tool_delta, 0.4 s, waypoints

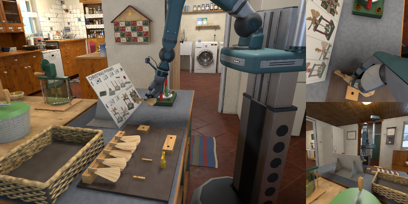R -39 335 982, -64 64 -43, 36 74 56, 0, tips 15 41 124, 21 53 126, 5 53 126. Base. Camera 479, -1 34 94, 100 3 0

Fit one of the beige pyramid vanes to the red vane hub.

R577556364491526523501t501516494i499488495m500493497 B500500500
